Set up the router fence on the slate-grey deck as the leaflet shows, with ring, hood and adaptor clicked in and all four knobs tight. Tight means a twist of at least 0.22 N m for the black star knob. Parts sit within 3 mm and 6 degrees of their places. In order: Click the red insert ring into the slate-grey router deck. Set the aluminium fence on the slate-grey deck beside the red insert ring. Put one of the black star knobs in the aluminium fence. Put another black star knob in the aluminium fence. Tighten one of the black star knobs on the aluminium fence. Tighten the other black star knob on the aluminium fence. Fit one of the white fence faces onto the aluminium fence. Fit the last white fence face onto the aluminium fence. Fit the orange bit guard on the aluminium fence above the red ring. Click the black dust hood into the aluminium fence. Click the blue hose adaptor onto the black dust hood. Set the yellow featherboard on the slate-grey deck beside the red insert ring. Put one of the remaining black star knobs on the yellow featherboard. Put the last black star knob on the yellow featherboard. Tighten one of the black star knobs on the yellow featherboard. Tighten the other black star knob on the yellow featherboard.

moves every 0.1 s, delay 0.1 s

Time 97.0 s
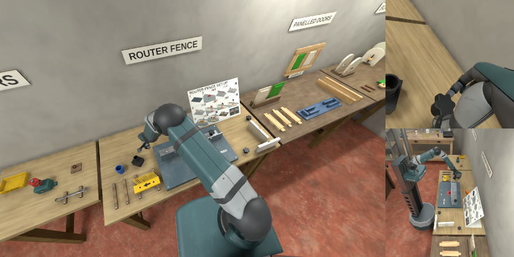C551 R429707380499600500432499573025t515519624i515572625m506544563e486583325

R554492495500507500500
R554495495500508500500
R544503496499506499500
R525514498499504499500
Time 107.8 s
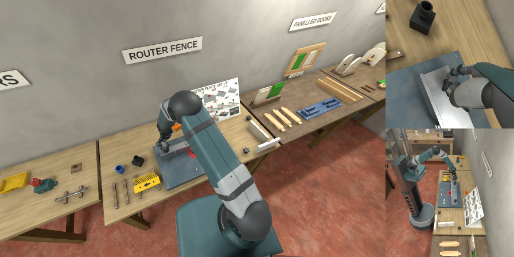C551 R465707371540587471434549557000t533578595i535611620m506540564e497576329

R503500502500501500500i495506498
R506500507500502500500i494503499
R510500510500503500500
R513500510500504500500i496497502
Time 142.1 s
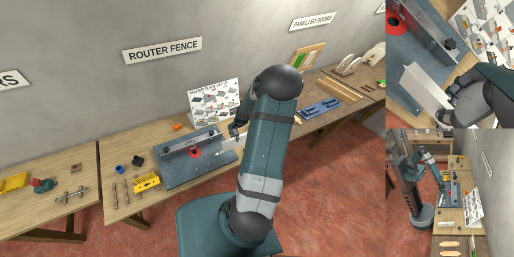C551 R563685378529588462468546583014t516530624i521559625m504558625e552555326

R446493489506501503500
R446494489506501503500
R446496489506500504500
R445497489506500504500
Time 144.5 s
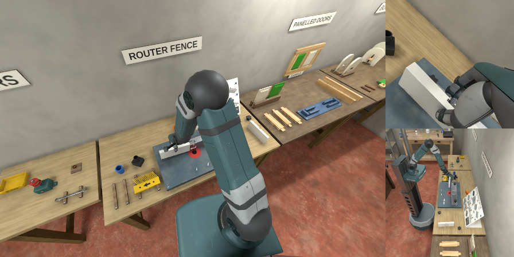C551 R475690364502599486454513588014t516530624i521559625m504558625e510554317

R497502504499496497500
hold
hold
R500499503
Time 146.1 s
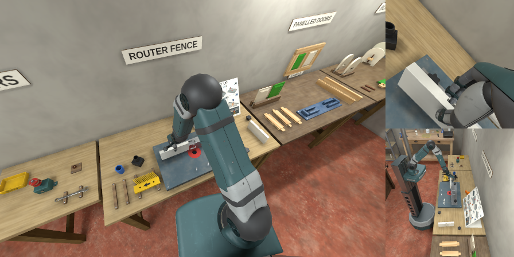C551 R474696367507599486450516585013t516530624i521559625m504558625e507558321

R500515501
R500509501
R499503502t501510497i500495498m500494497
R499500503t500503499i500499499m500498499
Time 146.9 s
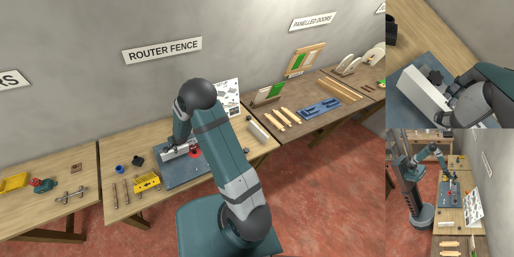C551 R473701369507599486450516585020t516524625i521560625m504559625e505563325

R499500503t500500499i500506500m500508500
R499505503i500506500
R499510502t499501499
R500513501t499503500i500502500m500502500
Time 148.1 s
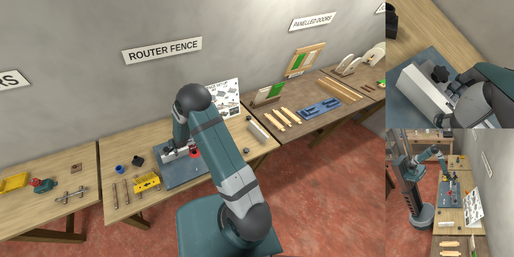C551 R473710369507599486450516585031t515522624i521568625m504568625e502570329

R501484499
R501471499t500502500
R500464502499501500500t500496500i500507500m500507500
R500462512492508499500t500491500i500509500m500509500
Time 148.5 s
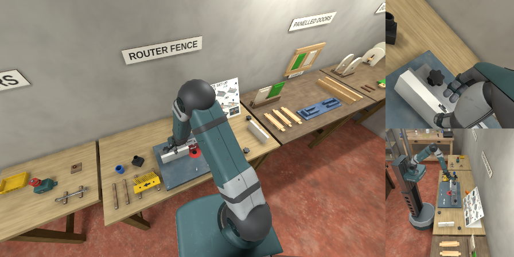C551 R473701369507599486450516585031t515523624i521570625m504570625e504565326

R499465523485515498500t500493500
R499474526485517498500
R500484521488514498500
R501493511493508499500
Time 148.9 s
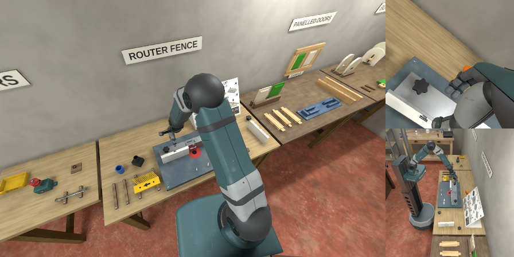C551 R472689376504595468468532589047t515516624i521578625m504578625e509559323

hold
R501500500
hold
hold
B500500494
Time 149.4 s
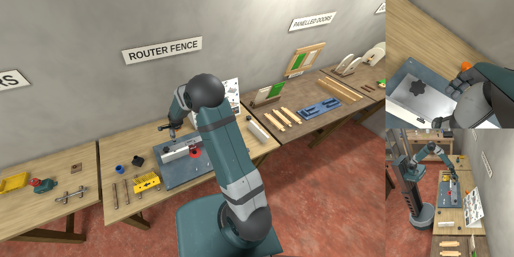C551 R473687378504593464472536589048t515516624i521578625m504578625e509560324

B500500484
B500500471
R501500501 B500500459
B500500448
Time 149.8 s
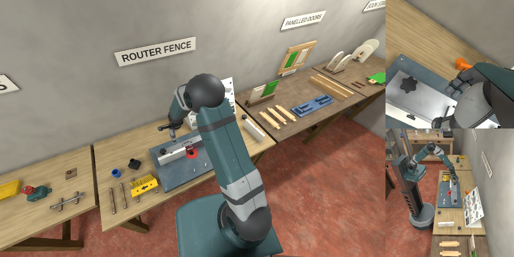C551 R473688378504593464472535589048t515516624i521578625m504578625e508560324

R501500500 B500500439
R501500500 B500500432
B500500426
B500500422
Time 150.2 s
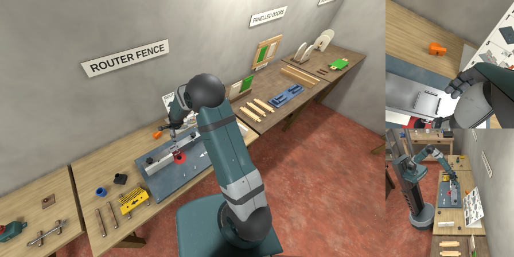C551 R473688378504593464472535589048t515516624i521578625m504578625e508560323

R501500500 B500500419
B500500418
B500500419
B500500422
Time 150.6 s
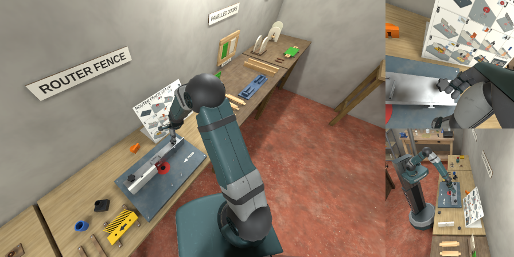C551 R473688378504593464472536589048t515516624i521578625m504578625e507560323

B500500427
R500499500500500500500 B500500434
B500500442
B500500451
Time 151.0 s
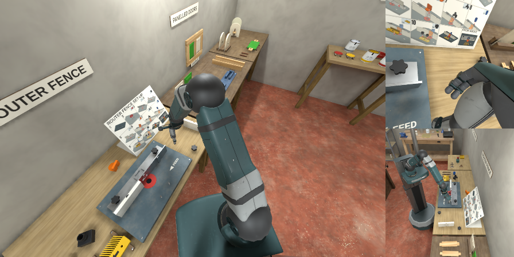C551 R473687378504593464472536589048t515516624i521578625m504578625e508560323

R500500500 B500500462
B500500474
R499500499 B500500486
R499500499 B504500494
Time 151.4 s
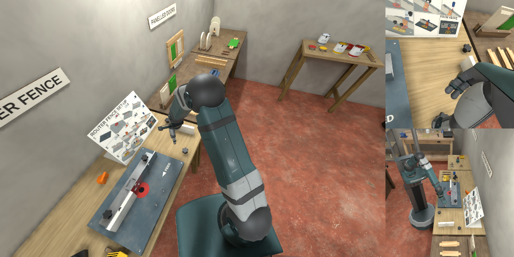C551 R473687378504593464472536589048t515516624i521578625m504578625e509560324

B516500494
B532500489
B546499484
B552499482
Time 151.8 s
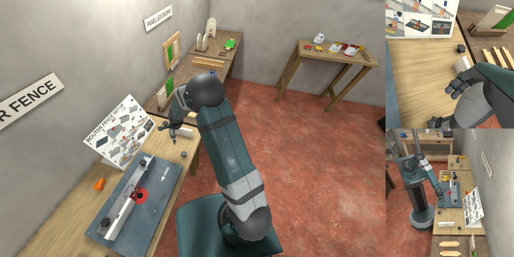C551 R473687379504593464472535589048t515516624i521578625m504578625e509560322

B549499483
B539500487
B524500492
hold
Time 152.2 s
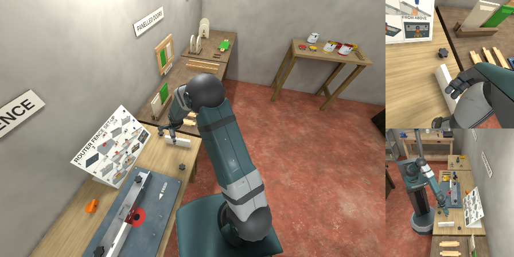C551 R473688378504593464472536589048t515516624i521578625m504578625e510560322

hold
hold
hold
hold
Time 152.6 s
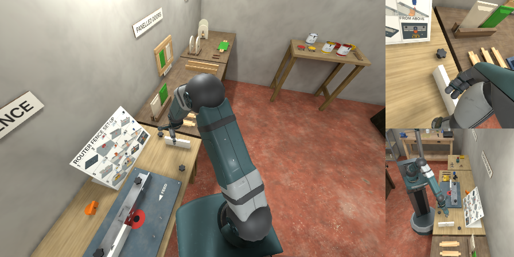C551 R473687378504593464472535589048t515516624i521578625m504578625e509560325

hold
hold
R501504508496506499500
R501510518490512498500
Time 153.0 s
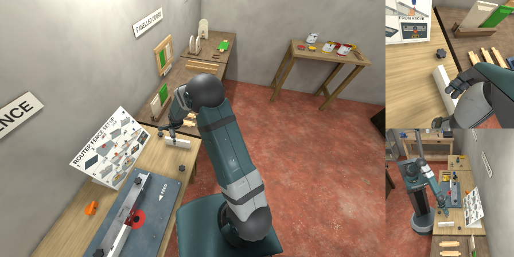C551 R473687379503593464473536589048t515516624i521578625m504578625e509560324

R502516528485518496500
R503518533483523495500
R505518535483525494500
R506519533484523493500
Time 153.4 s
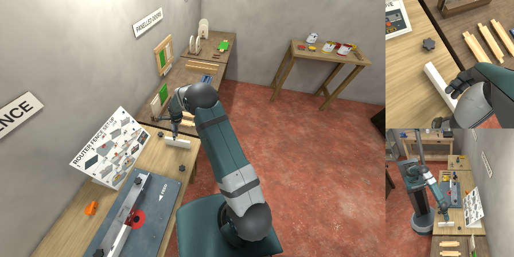C551 R473694389496583444501556583048t515516624i521578625m504578625e508572333

R505521522490515495500
R502522510496507498500
R500513502
hold
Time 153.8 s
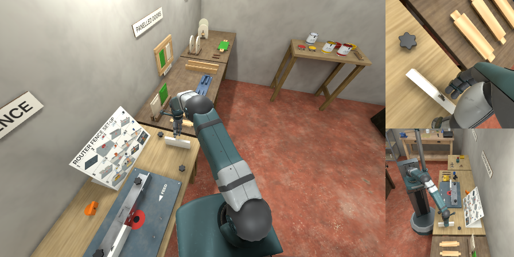C551 R474702397490576435519565573048t515516624i521578625m504578625e507590342

R500500500500500500500
R500500500
hold
R500501500
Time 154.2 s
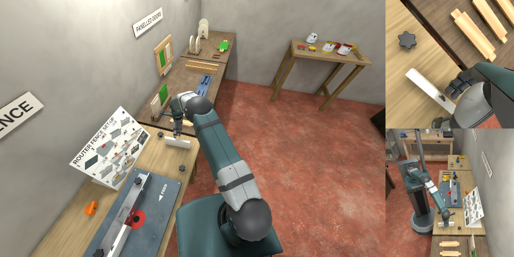C551 R474702397490576435519565573048t515516624i521578625m504578625e507592343

R500510500
R500520500
R500526500
R500526500
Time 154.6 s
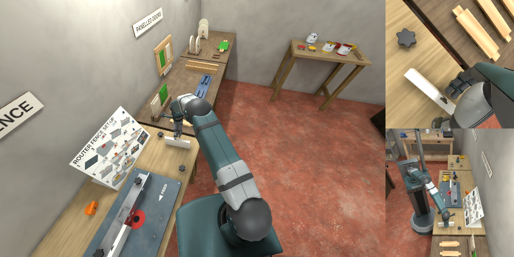C551 R474708397490576435519565573048t515516624i521578625m504578625e507595344

R500525500
R500521500
R500513500
hold
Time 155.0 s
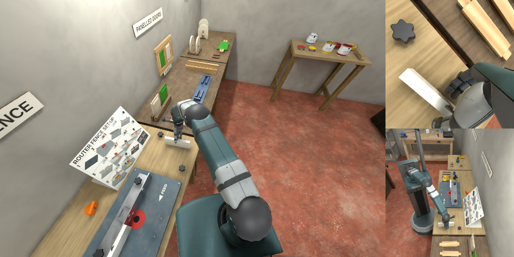C551 R474717397490576435519565573048t515516624i521578625m504578625e506603345

hold
hold
Rt500506500i500495500m500495500
hold
Rt500506500m500495500
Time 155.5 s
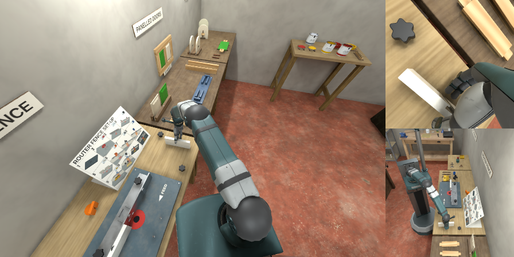C551 R474718397490576435519565573046t515517624i521577625m504578625e506604345

Rt500505500i500496500m500495500
Ri500496500m500495500
Rt500504500i500496500m500495500
Rt500504500i500496500m500495500
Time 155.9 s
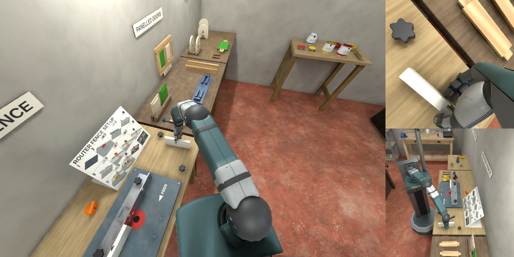C551 R474718397490576435519565573033t515523625i521571625m504571625e506604345

Rt500505500i500496500m500495500
Rt500499500i500496500m500499500
Ri500496500
Rt500504499i500499500m500497499
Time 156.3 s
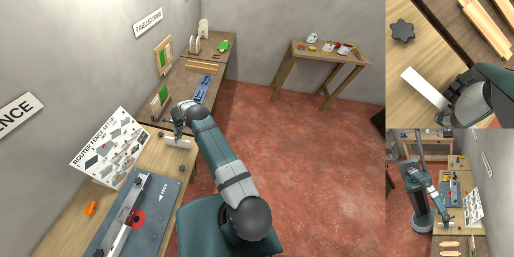C551 R474718397490576436519565573027t515526625i521567625m504567626e506604345

Rt501512498i500497499m500495499
Rt502518496i500493498m500494498
Rt501516495i500491497m500494497
Rt501511497i499490497m500494498
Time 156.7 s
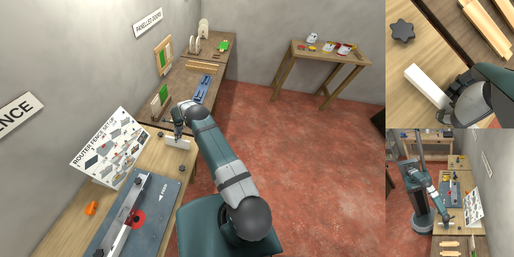C551 R474718397490576436519565573018t516532624i521565625m504564625e506604345

Ri499490497m500494498
R500495500t500508498
R500486500
R500473499t500510497i500491498
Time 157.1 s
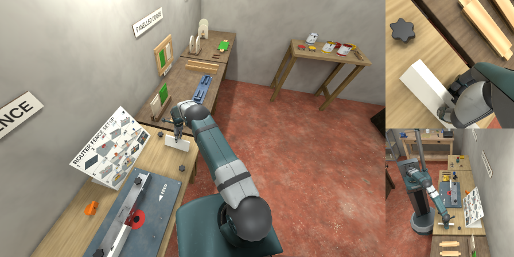C551 R474717397490576435519565573014t516534623i521563624m504562624e506603345

R499459496501498501500
R495454486503494502500
R489459470505488503500
R483468457507483503500
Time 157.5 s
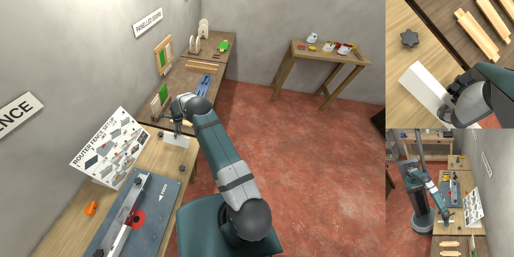C551 R473703394491577437516564576014t515534623i521563625m504562624e506589341

R481474451508479504500
R481477449508477504500
R481479448509477504500
R480481447509477504500
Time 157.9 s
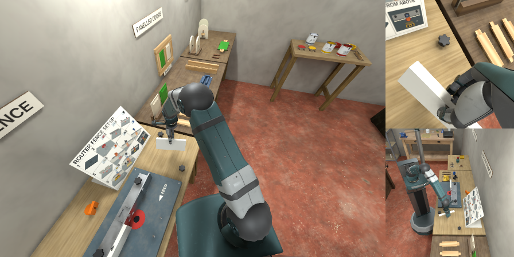C551 R467692375503584445490555583014t515534623i521562625m504562624e504568328

R479483446509476504500
R479486445509475504500
R479488444509474504500
R479491443510473504500
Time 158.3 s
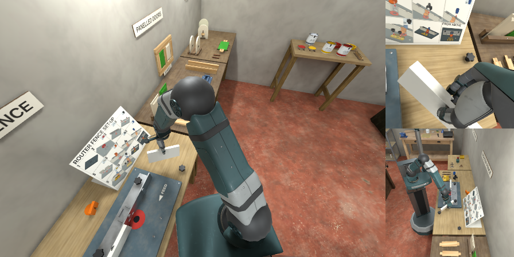C551 R459685354514591461457541580014t515534623i521562625m504562624e502555313

R478493443510473505500
R478496442510473505500
R479498442510472505500
R478501442510472505500
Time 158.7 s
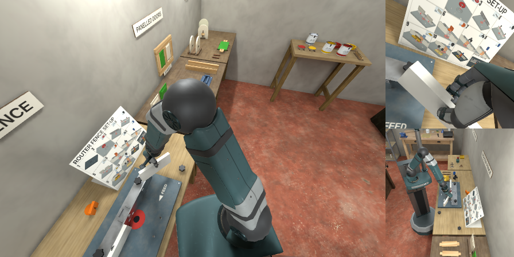C551 R452682332519596482426526562014t515534623i521562625m504562624e501548299

R478504442510472506500
R479510454508477505500
R483518473504487503500
R488518489501495501500t500511497i499491497m501495499
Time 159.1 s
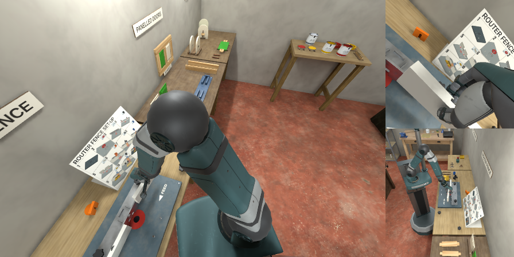C551 R444684312515599503406513532014t515534623i521562625m504562624e496547290

R494510497
hold
hold
hold
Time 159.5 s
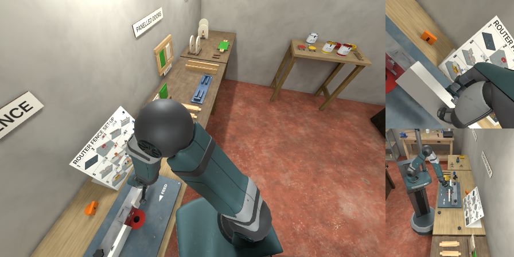C551 R441689309514599504405512528014t514533624i520562625m505562625e491550290

R501496510501501500500
R503492521502502499500t501512497i500491497m500494498
R506487531502503499500
R507485537502503498500
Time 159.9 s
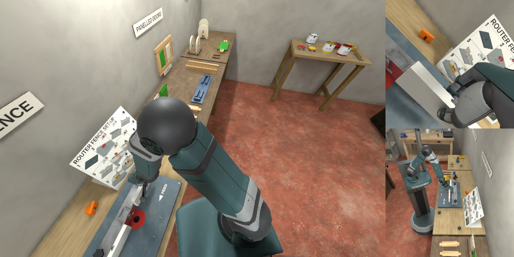C551 R442687313514599505405512529014t514533624i520562625m505562625e492550291

R506487533502503498500
R505490525502502498500
R503494514
hold
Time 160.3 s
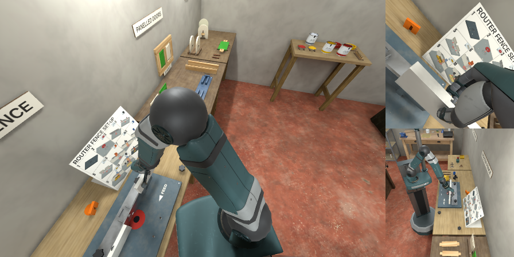C551 R444682325517598507407514533014t515533624i521561625m504562625e497548294

hold
hold
hold
R501500500 B499500500
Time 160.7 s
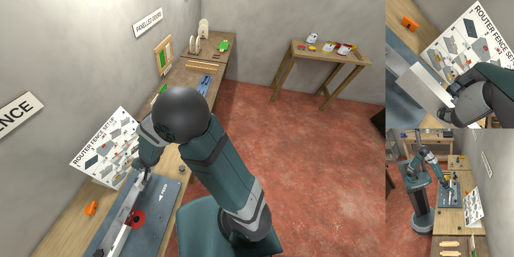C551 R444682326517598508407514534014t515533624i521561625m504562625e498548295

B490500504
B476500511
B464499518
B463499520
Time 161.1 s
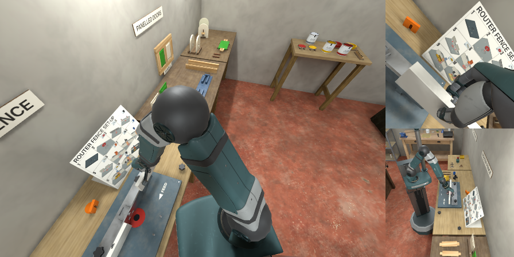C551 R444682326517598507407514534014t514533624i521561625m504562625e498548293

B474499514
hold
hold
hold
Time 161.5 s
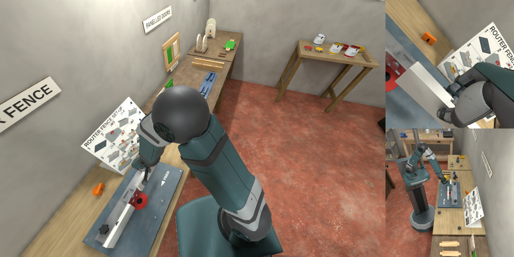C551 R444682327517598508407513534014t515533624i521561625m504562625e497548296

hold
hold
hold
hold
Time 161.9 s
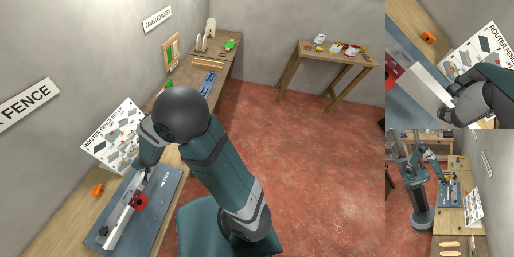C551 R444682327517598508407514534014t515533624i521561625m504562625e497548295

hold
hold
hold
R498506502
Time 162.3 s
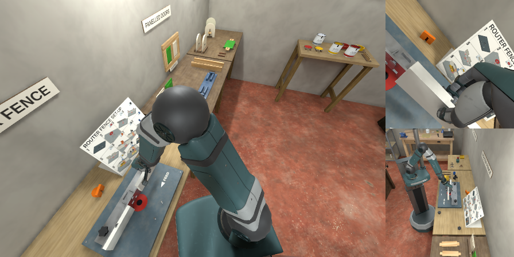C551 R444682326517598508407514534014t515533624i521561625m504562625e497548295

R496512503
R494515503t502513496
R495514502
R497508501500500500500
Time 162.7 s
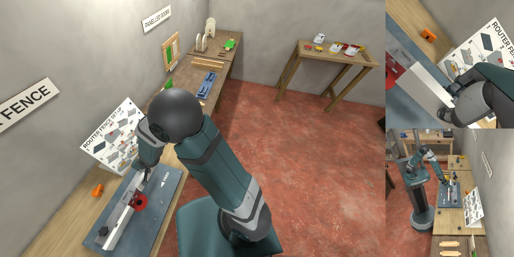C551 R442686327517598508407514534014t515533624i521561625m504562625e494551297

hold
hold
R497503501
R493507502500499500500
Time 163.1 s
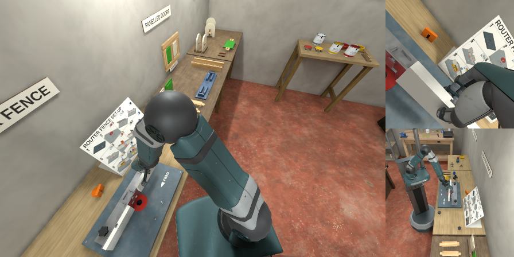C551 R441688328517598507407514534013t515533624i521561625m505561625e492552298

R491508503500499499500
R492506502500499499500
R496503501
R499501500
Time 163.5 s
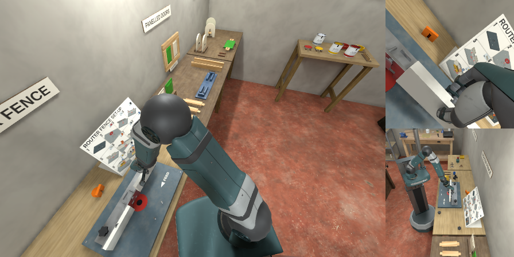C551 R439691328518598507407515532013t515533624i521561625m505561625e490555299

hold
hold
R497499501
R494500503
R495502502
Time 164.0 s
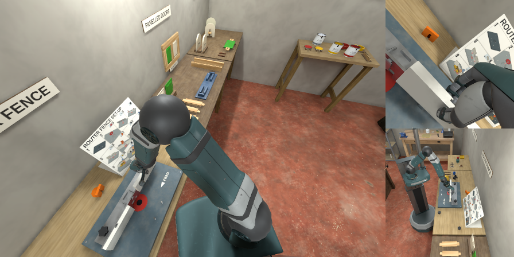C551 R438692329518598508406515532013t515533624i521561625m505561625e489556299

R498505501
R500506500
R500506500
R500504500
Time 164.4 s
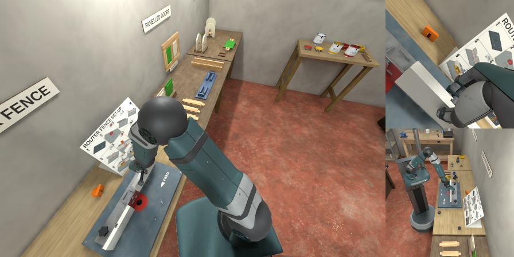C551 R436694329518598507406515532013t515533624i521561625m505561625e487558300

hold
hold
hold
R500505500
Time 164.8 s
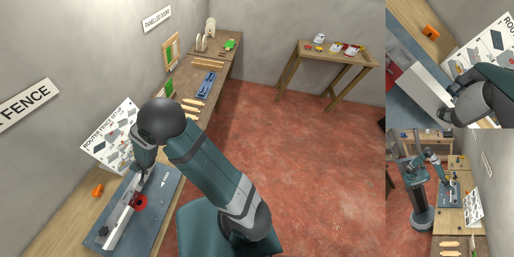C551 R436695329518598507406515532013t515533624i521561625m505561625e487559301

R500511500
R500515500
R499515500
R498509501
